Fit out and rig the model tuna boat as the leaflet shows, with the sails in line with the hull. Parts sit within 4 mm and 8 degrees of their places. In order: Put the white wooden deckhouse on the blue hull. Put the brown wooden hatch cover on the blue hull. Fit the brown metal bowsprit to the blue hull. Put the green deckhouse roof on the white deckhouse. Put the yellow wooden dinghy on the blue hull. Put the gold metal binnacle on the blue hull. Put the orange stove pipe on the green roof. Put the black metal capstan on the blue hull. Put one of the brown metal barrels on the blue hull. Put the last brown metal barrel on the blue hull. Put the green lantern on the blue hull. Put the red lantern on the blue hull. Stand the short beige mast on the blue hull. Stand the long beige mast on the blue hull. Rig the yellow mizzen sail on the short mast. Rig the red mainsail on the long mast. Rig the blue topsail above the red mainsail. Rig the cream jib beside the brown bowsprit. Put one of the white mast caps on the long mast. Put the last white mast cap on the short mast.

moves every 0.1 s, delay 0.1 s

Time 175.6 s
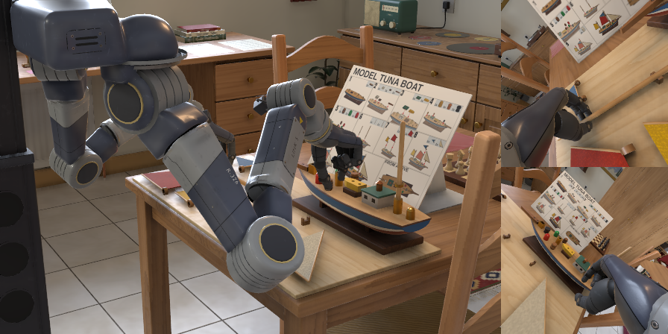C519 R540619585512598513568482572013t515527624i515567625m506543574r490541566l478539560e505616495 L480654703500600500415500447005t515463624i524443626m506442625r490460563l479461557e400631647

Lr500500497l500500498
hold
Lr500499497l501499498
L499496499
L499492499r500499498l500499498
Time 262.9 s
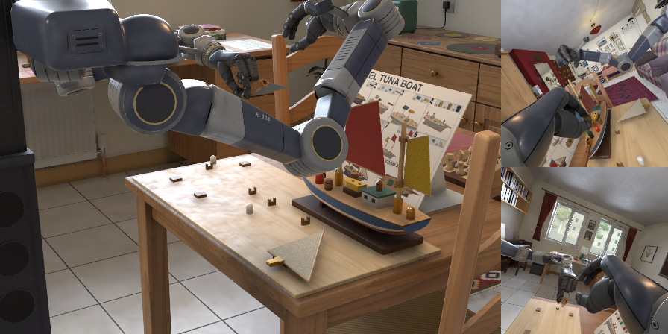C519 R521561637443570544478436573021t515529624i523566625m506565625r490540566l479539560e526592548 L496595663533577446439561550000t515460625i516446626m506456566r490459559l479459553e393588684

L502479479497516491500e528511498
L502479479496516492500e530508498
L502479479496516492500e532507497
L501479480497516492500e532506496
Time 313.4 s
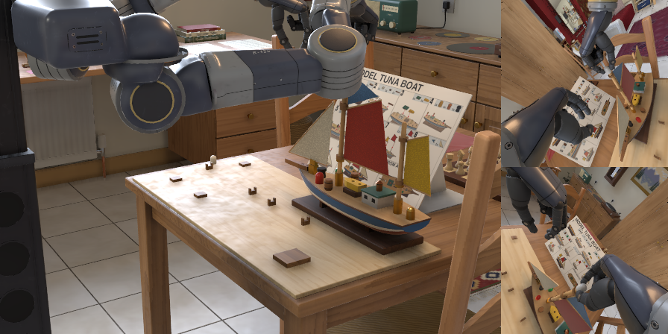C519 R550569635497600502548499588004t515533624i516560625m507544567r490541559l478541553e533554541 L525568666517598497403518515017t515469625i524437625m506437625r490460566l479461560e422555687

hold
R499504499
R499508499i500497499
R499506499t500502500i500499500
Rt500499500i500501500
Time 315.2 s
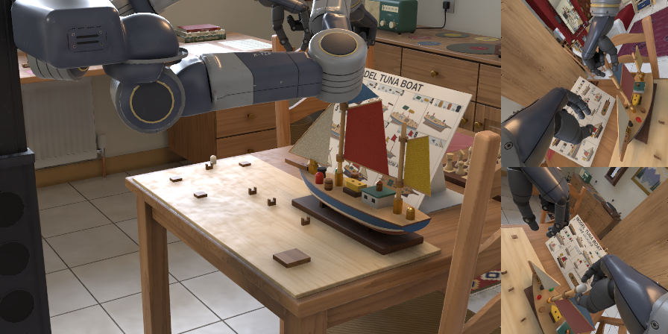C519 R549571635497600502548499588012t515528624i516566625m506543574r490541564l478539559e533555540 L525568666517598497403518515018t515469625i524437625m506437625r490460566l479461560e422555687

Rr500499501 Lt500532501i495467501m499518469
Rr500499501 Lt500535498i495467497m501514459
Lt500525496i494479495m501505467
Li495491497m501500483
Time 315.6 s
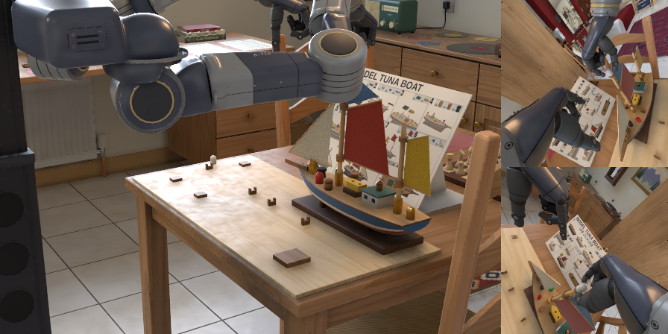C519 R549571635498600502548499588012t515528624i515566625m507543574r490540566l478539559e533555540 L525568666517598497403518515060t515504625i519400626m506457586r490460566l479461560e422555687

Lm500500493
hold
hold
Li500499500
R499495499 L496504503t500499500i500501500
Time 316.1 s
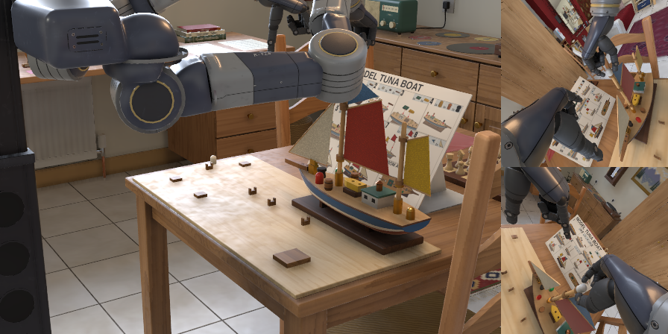C519 R549571635498600502548499588012t515528624i515566625m507543574r490540566l478539559e533555540 L525568666517598497403518515071t515512623i515395624m506457574r490460566l479461560e422555687

R499488499 L491511510499498501500
R499481499 L487517515497497501500t500495502i500502501
R499477498 L484520518497497501500t500497501
R504481489503499498500e501493492 L483522520497497501500t500494501i500501500
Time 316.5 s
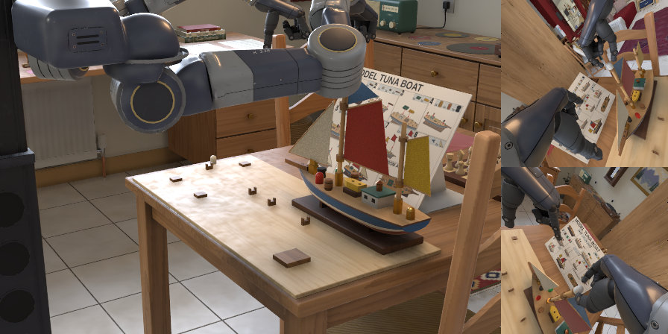C519 R549567635497600502548499588012t515528624i515566625m507543574r490540566l478539559e532553542 L522573670517599496402517512067t515510623i515400625m506457574r490460566l479461560e418559688

R513489475509498496500e507508469 L483522520497496501500t500490502i500507502m500500499r500500499l500500499
R521498461514498494500e509524449 L484522519497496502500t500497500i500504500m501500500r499500500l501500500
R524503454516497493500 L484522519497497502500t500496501i500505501m500500499e484515500
R524504452516496493500 L484522519497497502500t500501499i500498499m500500501r500500501e484512500
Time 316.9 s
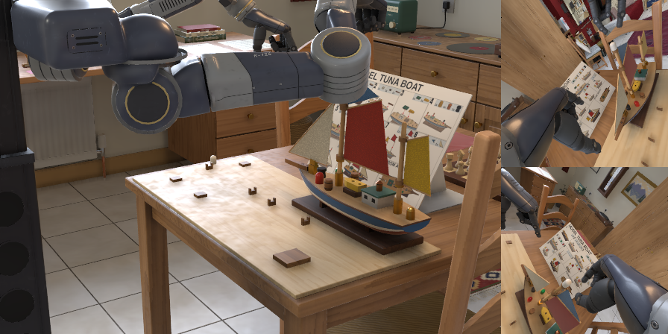C519 R555562627503599514545486588012t515528624i515566625m507543574r490540566l478539559e534556529 L515583679515598492401516506056t515501625i515403626m506457574r490460565l479461559e410567689

R523505453517496492500 L483522520497496501500t500498499i500496498e484514499
R524507454517497492500 L482524521497496501500i500500498e485518498
R525505454517497492500 L483521521497496501500t500497500e488513498
R524507454516497493500 L483523521497496502500t500495500i500503498
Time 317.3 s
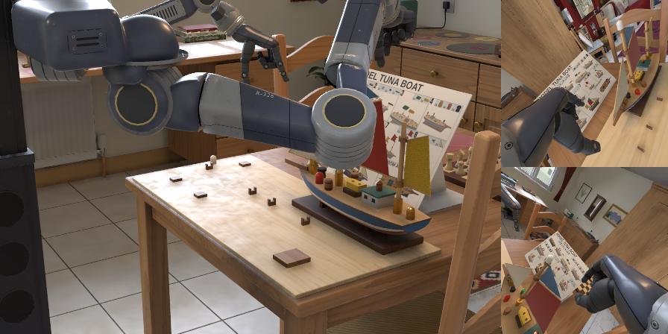C519 R566564607514591539538459583012t515528624i515566625m507543574r490540566l478539559e532575506 L508593688514598488401514500053t515500624i515407627m506457575r490460566l479461560e402573689

R525507453516497493500 L483522521497497502500t500494500i500497499m500500499
R524507455516497492500 L483522521497497501500t500489500i500504501m500500498r500500498l500500498
R523507458515497492500 L483523520497496501500t500499500i500501500m500499500r499500500l499500500
R519506464513497494500 L483523520497496502500t500498500i500506500m500500499r500500499l500500499e490510496
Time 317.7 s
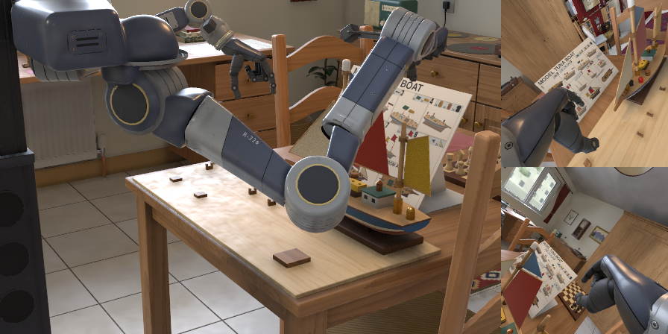C519 R577566588521577561528436572012t515528624i515566625m507543574r490540566l478539559e521595496 L501603697513598483401512494045t515493624i515408626m506457574r490460566l479461559e397580687

R514504473510498495500 L483522521497497502500t500499500i500499499m500500501r500500501l500500501e493508497
R509502483506499497500 L483522521497497501500t500496500i500503500e494508497
R503501493502499499500 L483523521497496501500i500504500e495510496
L483522521497496501500t500496500i500510500
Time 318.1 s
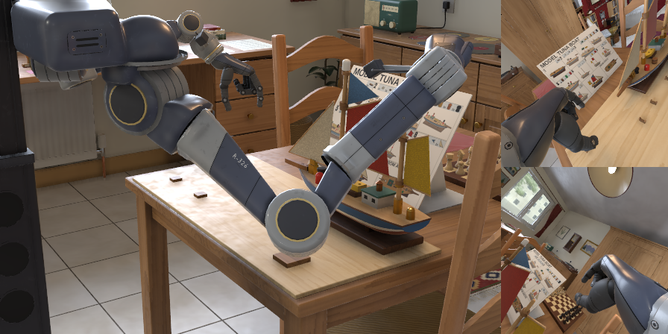C519 R584568576524565572521424561012t515528624i515566625m507543574r490540566l478539559e516604496 L494613706511597479401509488041t515490624i515412625m506457574r490460566l478461559e393584685

L482522521497496502500i500504500
L483522520497497502500t500497500i500505500
L483522520497497501500t500497500i500505500
L483522520497496501500t500497500
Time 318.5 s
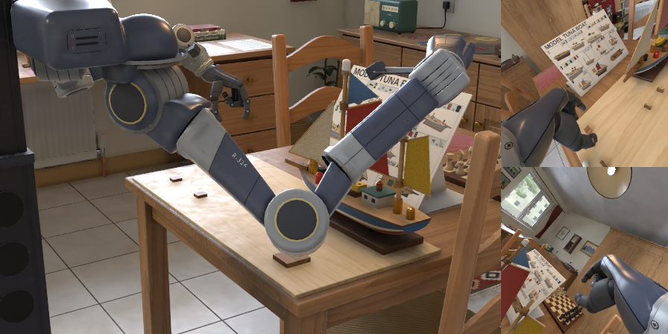C519 R584568576524565572520424561012t515528624i515566625m507543574r490540566l478539559e516604496 L486623715510596475402506482033t515486624i515420626m506456574r490460566l478461560e392589684

L483522521498496502500t500496500i500505500
L483523520498497502500t500496500i500505500e504502500
L483522520497497501500t500496500i500505500e506501501
R500499499 L484522520497496501500t500496500i500506500e508501501
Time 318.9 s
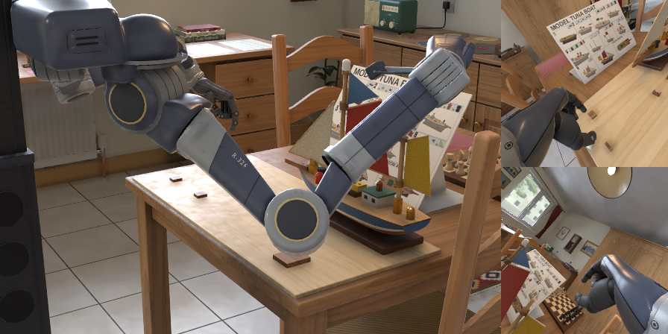C519 R584568576524565572520424561012t515528624i515566625m507543574r490540566l478539559e516604496 L479633724510595471403503477026t515482625i515426626m506457574r490460566l478461560e392591683

L484523519497496501500t500496500
L488522514498497501500t500495500
L494520504t499495500
L499514497t500496499i500505499
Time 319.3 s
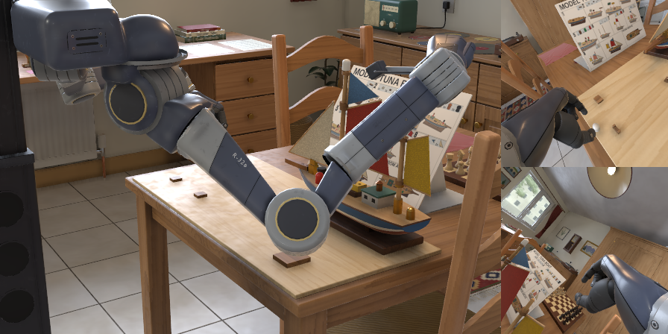C519 R584568576524565572520424561012t515528624i515566625m507543574r490540566l478539559e516604496 L473643733510594467404500472018t516477625i516432626m506457574r490460566l478461560e396592683

L499506497t500492498i500510498m500500497r500500498l501499498
Lt500499500i499500500m500499500r500500501l501500500
Lm500500501r500500501
Lr500500501
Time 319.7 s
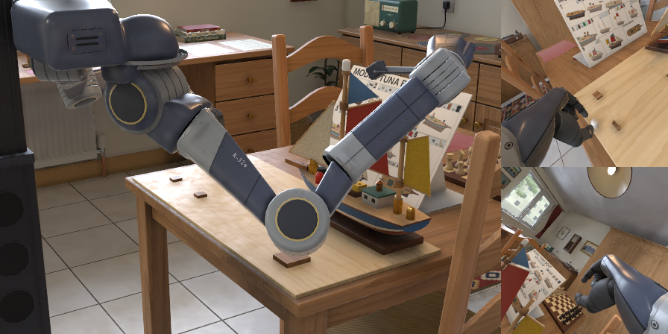C519 R584568576524565572520424561012t515528624i515566625m507543574r490540566l478539559e516604496 L473647732510594467404500472008t515471623i515438625m506456573r490460565l479461559e396594682

L500502499i500498500
L501507497t500501500
L501510495t500499500i500501500
L501511495i500501500
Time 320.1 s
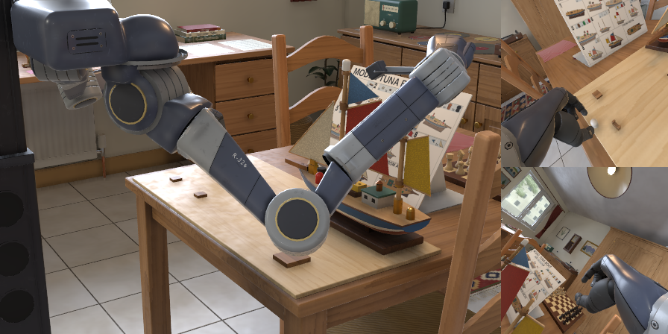C519 R584568576524565572520424561012t515528624i515566625m507543574r490540566l478539559e516604496 L473649732510594467404500472013t515473624i515433625m506456575r490460566l479461560e397595682

L501510495t500497500i500502500
L501510495t501494499i501505499m500500497r500500497l500500498
L500508496t500498500i500502500m500500499r500500499l500499500
Lt500501500i500499500m500500501r500500501l500500501
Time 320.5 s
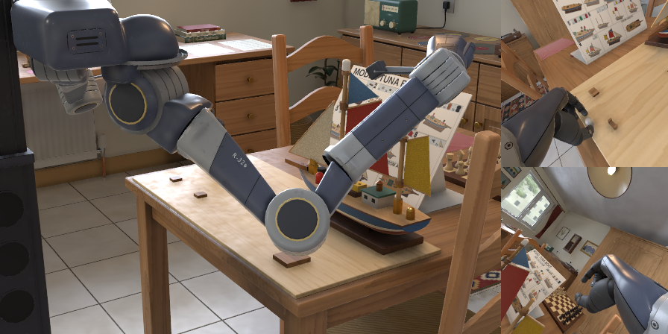C519 R584568576524565572520424561012t515528624i515566625m507543574r490540566l478539559e516604496 L474654730510594467404500472009t515470624i515436625m506457574r490460565l479461559e397598681

Ll500500501
Lt500497500i500503500m500500501r500500501
hold
Lt500496500i500504500
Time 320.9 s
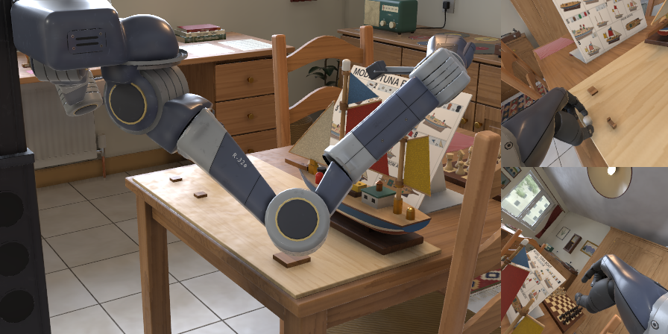C519 R584568576524565572520424561012t515528624i515566625m507543574r490540566l478539559e516604496 L474655729510594467404500472009t515470624i516436625m506457574r490460566l479461560e397598680

Li500504500
Lt500497499i500503499m500500499r500500499
Lt500495498i501505498m500500497r500500497l500500497
Ll501500497
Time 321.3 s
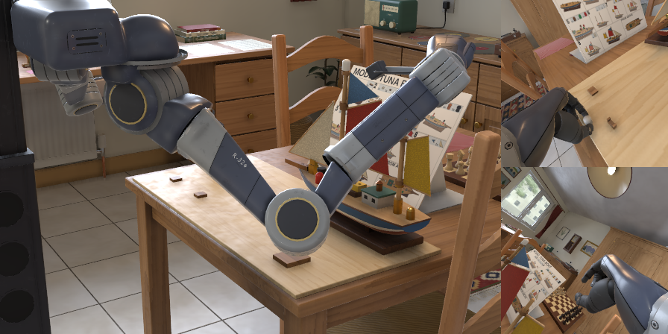C519 R584568576524565572520424561012t515528624i515566625m507543574r490540566l478539559e516604496 L474655729510594467404500472005t515468624i515439625m506457574r490460566l479461559e397598680

Lt500494499i501506499m500500497r500500497
Lm500500497r500500497l501500498
Lm500500497l500500498
hold
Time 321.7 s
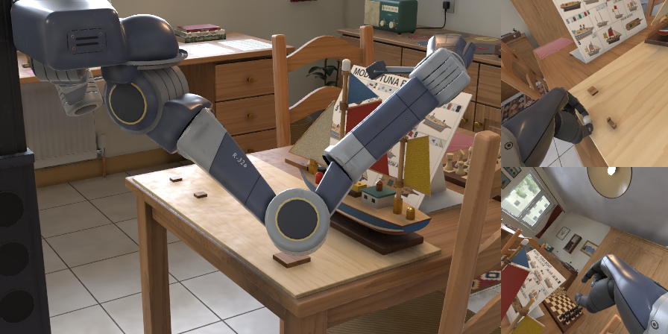C519 R584568576524565572520424561012t515528624i515566625m507543574r490540566l478539559e516604496 L474655730510594467404500472004t515467624i516439626m506456570r490460562l479461556e397598680

L500498499m500500497r500499498l500499498
L500489498
L502479495
L508476482e487494501
L515477468
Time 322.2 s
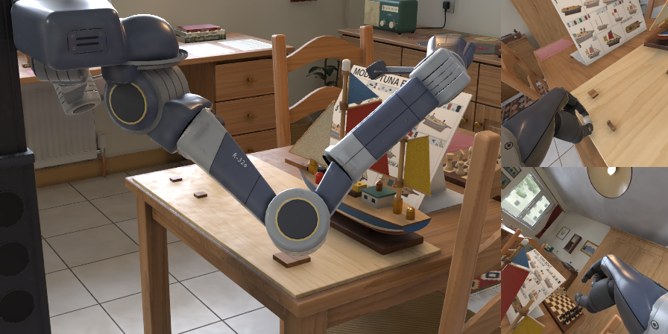C519 R584568576524565572520424561012t515528624i515566625m507543574r490540566l478539559e516604496 L474650729510594468404500472004t515467624i516439626m507456567r490459560l479460554e395597681

L519479460
L521479457
L521479456e493498500
L521479456e496495502
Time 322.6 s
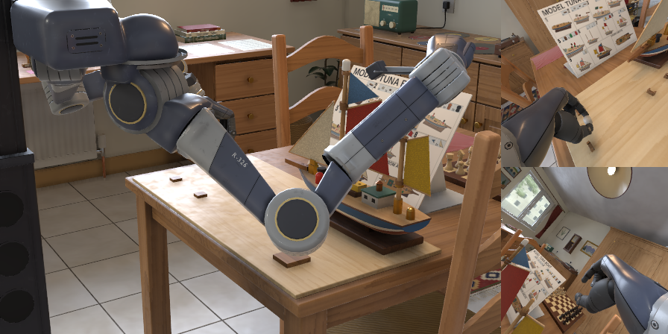C519 R584568576524565572520424561012t515528624i515566625m507543574r490540566l478539559e516604496 L482641713510594468404500472004t515467624i516439626m507456567r490459559l479460554e389598679

L521479456e501494503
L522479455e505494504
L521479455500500501500e509493506
L521479456e512491507
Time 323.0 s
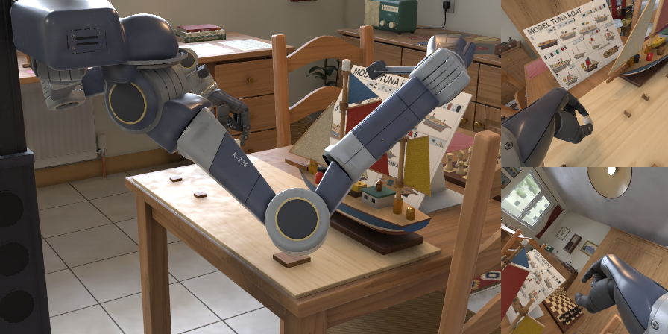C519 R584568576524565572520424561012t515528624i515566625m507543574r490540566l478539559e516604496 L492632694510594468404500472004t515467624i516439626m507456567r490459559l479460554e388595680

L521479457e515491507
L521479457e519489508
L521479456e523488508
L521480456t501494498r499499499e527488507
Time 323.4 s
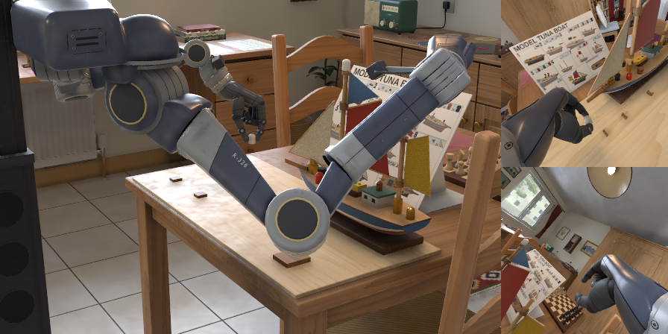C519 R584568576524565572520424561012t515528624i515566625m507543574r490540566l478539559e516604496 L501623675509594468404499471004t515467624i516439626m507456567r490459559l479460554e394591683

L521479456e530488506
L521479456e534486505
L521479456e537485503
L521479457e538484501
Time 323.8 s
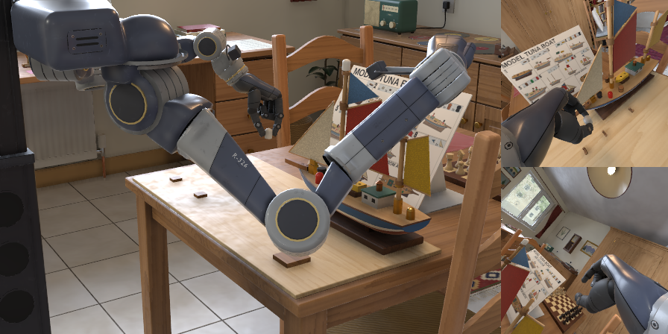C519 R584568576524565572520424561012t515528624i515566625m507543574r490540566l478539559e516604496 L511615656509594468404499472004t515467624i516439626m507456567r490459559l479460554e407585686

L521479456e542484497
L521480456e543483494
L521479457
L521479457
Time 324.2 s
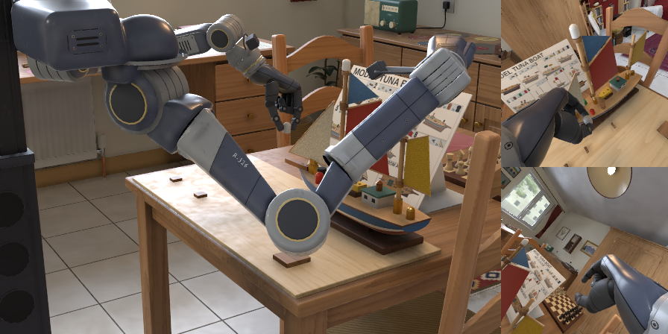C519 R584568576524565572520424561012t515528624i515566625m507543574r490540566l478539559e516604496 L520606637509594468404499472004t515467624i516439626m507456567r490459559l479460554e424577685

L521479456
L520479456501500499500e544479479
L520479457e542477476
L520479457e540480472
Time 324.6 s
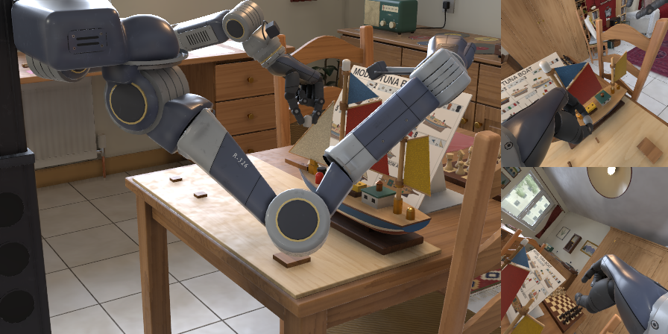C519 R585568576524565572520424561012t515528624i515566625m507543574r490540566l478539559e516604496 L530597617509595469404500472004t515467624i516439626m507456567r490459559l479460554e443570678

L520479457e538483470
L520480458e535481466
L521481458500500500500e532483464
L524480460e529485462
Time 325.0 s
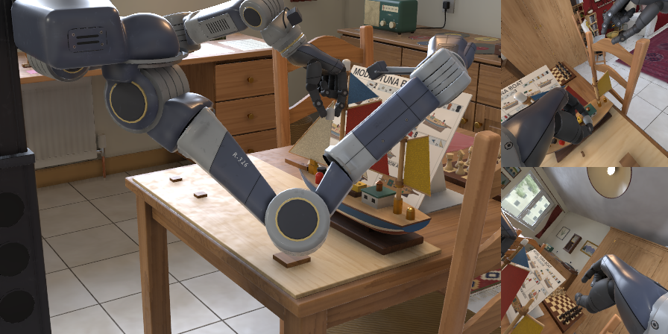C519 R584568576524565572520424561012t515528624i515566625m507543574r490540566l478539559e516604496 L539588598509595469404500471004t515467624i516439626m507456567r490459559l479460554e460561665

L531483470
L538489484
L542497502
L543504517
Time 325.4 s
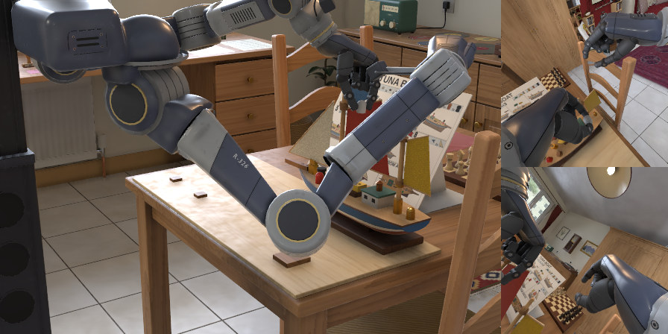C519 R585568575524565572520424561012t515528624i515566625m507543574r490540566l478539559e516604496 L553581585508595469404499472004t515467624i516439626m507456567r490459559l479460554e471556649

L541507525e510501480
L535508525
L522510517
L509514508
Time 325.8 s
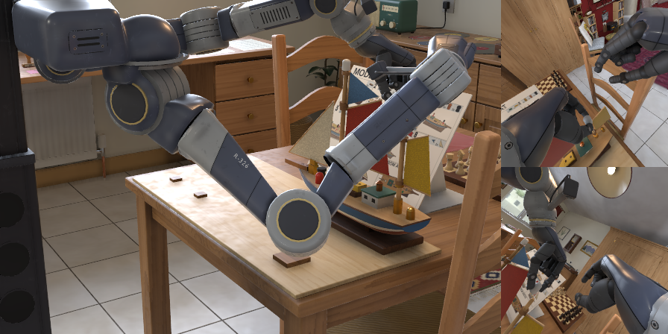C519 R585568576524565572520424561012t515528624i515566625m507543574r490540566l478539559e516604496 L571584593508595469404499472004t515467624i516439626m507456567r490459559l479460554e475556639

L502509504
hold
hold
hold
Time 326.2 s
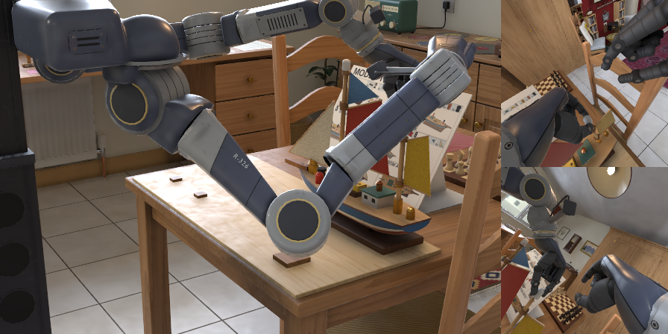C519 R585568576524565572520424561012t515528624i515566625m507543574r490540566l478539559e516604496 L574588595509595469404499472004t515467624i516439626m507456567r490459559l479460554e475558639

hold
hold
L498500501
L497500502
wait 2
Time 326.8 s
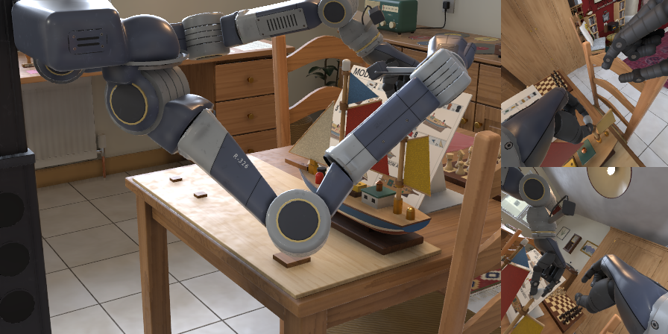C519 R585568576524565572520424561012t515528624i515566625m507543574r490540566l478539559e516604496 L574588595509595469404500472004t515467624i516439626m507456567r490459559l479460554e475559639

hold
L497500499
L496502499t502495499
L497503500
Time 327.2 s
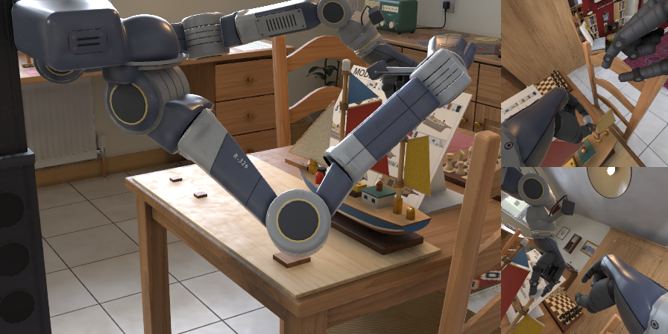C519 R585568576524565572520424561012t515528624i515566625m507543574r490540566l478539559e516604496 L574588595509595469404500472004t516467624i516439626m507456567r490459559l479460554e475559639

L498503501
L498504501
L498504500
hold
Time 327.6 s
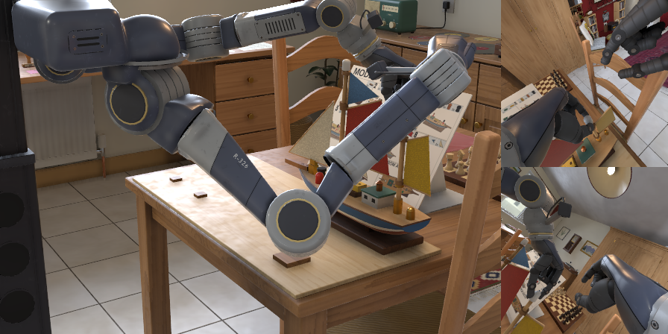C519 R585568576524565572520424561012t515528624i515566625m507543574r490540566l478539559e516604496 L573590595509595469404500472004t517467624i516440626m507456567r490459559l479460554e475560640

hold
hold
L498503501t499494499
L498507501t499496499i500504499
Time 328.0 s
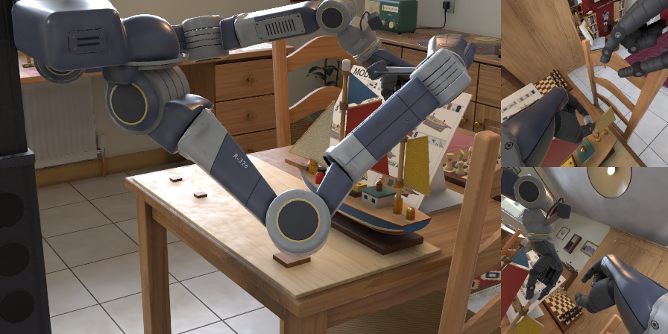C519 R585568576524565572520424561012t515528624i515566625m507543574r490540566l478539559e516604496 L573591595509595469404500472004t517467624i516440626m507456567r490459559l479460554e475560640

L498506501t500499500i500501500
Lt501501500i500499500
Lt501502500i500498500
Lt501503500i500497500
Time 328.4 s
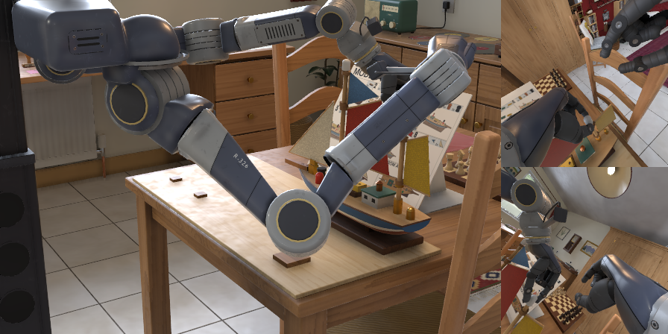C519 R585568576524565572520424561012t515528624i515566625m507543574r490540566l478539559e516604496 L573593595509595469404500471006t517468625i516438626m507456567r490459559l479460554e475562641

Lt500504500i500496500
Li500496500m500500502r500500502l500500502
Lt499502500m500499503l500500503
Lm500499504l500500503
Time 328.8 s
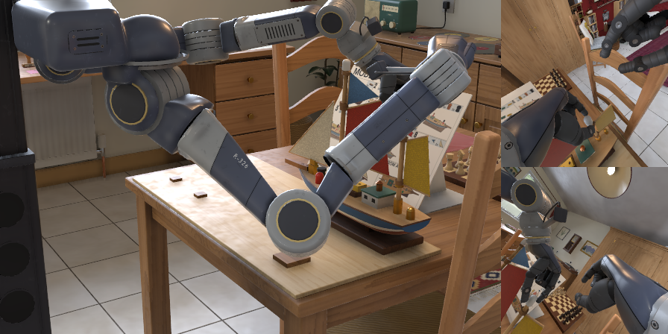C519 R585568576524565572520424561012t515528624i515566625m507543574r490540566l478539559e516604496 L573593595509595469404500472012t517472625i516434626m507456568r490459560l478460555e475562641

Lm500499503r500500502
Lt499500500l500500502
Lm500500502r500500502
Lr500500502
Lr500500502l501500501
Lm500500501r500500502
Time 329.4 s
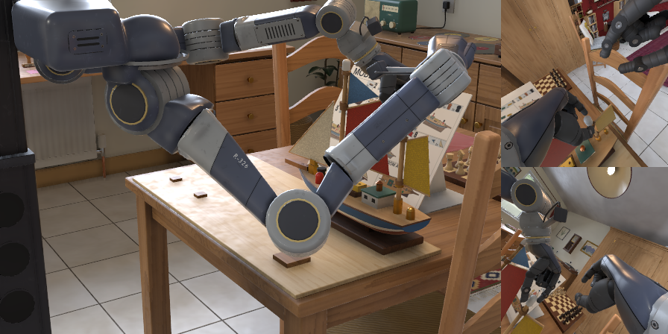C519 R585568576524565572520424561012t515528624i515566625m507543574r490540566l478539559e516604496 L573593595509595469404500472013t515473625i516433626m507455572r490459564l478460558e475562641

R498498500 L498498500l501501501
R499492501496499505500 L498492500m500501501r500501501
R499487503491497509500t500501500i500499500 L499484501r500501501
R497491512488496511500t500505499i501494499m500500499r500500499l500500499 L498477501m499501501
R494500522488497512500t500503500i500496500m500500501r501500500l501500500e517470505 L495474503
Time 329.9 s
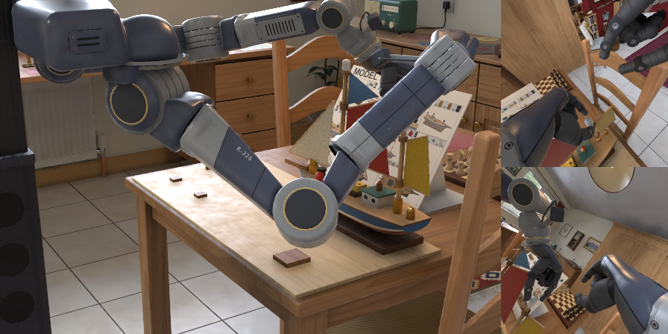C519 R584565576518570569524429566012t515528624i515566625m507543574r490540566l478539559e520598495 L573590595509595469404500472013t515473625i516433626m507456573r490460566l479461559e475560640

R490511533489497511500t500503499i500497499m499500500r500500499e514479510 L484473512501500500500m500500501
R487520540490497511500t500501500i500499500m500500501r500500501l500500501e512486517 L472474522e485488528
R486523545490497511500t500501500i500498500r499500500 L463475529e479490539
R487523546489497510500t500503499i500496499m500500498r500501498l500500498 L459478531e477494539
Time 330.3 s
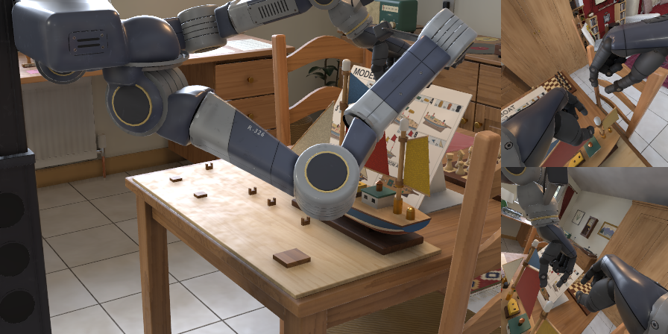C519 R581570588501583556531446578005t515532624i515561625m506543574r490540566l479539559e526588500 L568578600509595470404500471013t515473625i516433626m506457574r490460566l479461559e472555646

R487524545490497510500t500503500i500497500m500501500r500501500l501500500 L457483532e473498539
R487524542490497510500t500501500i500499500 L457489532e470501538
R488523536492497508500t500502500i500498500m500500498r500500499l500500499 L456497533e468506536
R490521529494498506500t500500501i500500501m500500501r500499501l500500501 L456505533e466512534
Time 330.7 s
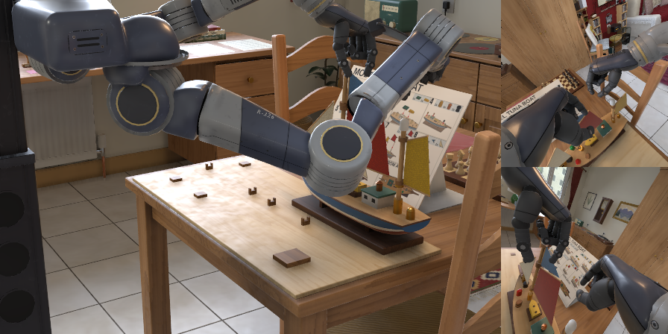C519 R575582607484589542534465587002t515534624i516559625m506544574r490541565l479539559e531583512 L550571614510595470404501471013t515473625i516433626m506457574r490460566l479461559e460553664

R492523519496499503500t500502500i500498500m500499500r500499500l500500499 L458510531e464515531
R494523511498500501500t500501501i500500501m500500502r500500501l500500501 L462511528e465514526
R495522506t500503499i500497499m499500500 L470511522
R496518505t500505498i501494498m500500497r500501498l500501498 L479508515
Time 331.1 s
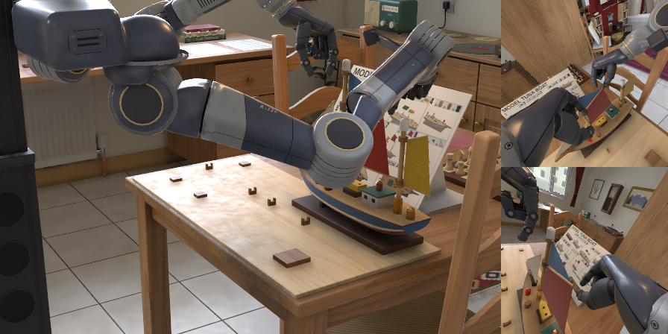C519 R572592617478591535534473590000t515535624i516557625m507543574r490540566l479539559e532584519 L533574627510595470404501471013t515473625i516433626m506457574r490460566l479461559e444559678

R497511502t499500500i500501500m500500501r500500501l501500500 L489503508
R499503500i500503501m500500501r500500501l500500501
Rt500498501
L499500499
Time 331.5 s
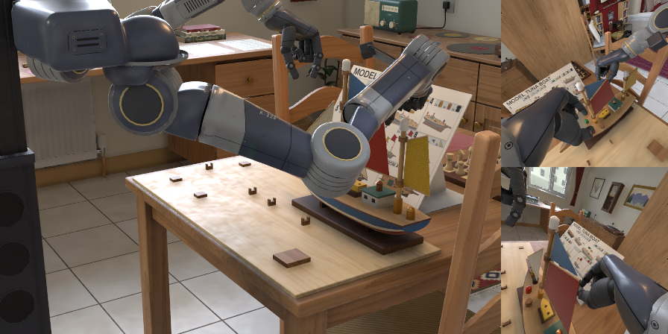C519 R571597618478591536535473590000t515537624i516556625m506543574r490540566l479539559e531587519 L527577632509595470404500471013t515473625i516433626m506457574r490460566l479461559e439561681

hold
hold
R498499500
R498499501 L499500499
hold
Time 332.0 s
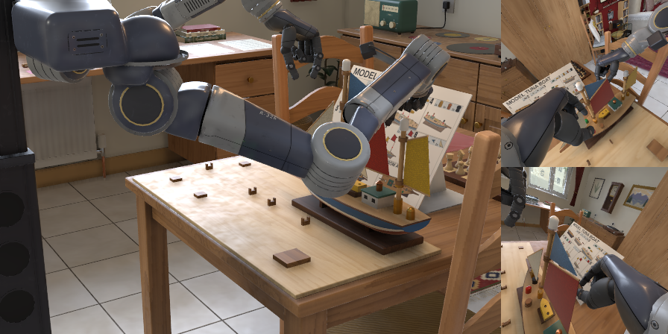C519 R571597618478591536535473590000t515536624i516557625m506543574r490540566l478539560e531587519 L527577632509595470404500471013t515473625i516433626m506457574r490460566l479461559e439561681

hold
hold
R496499497
R494499495
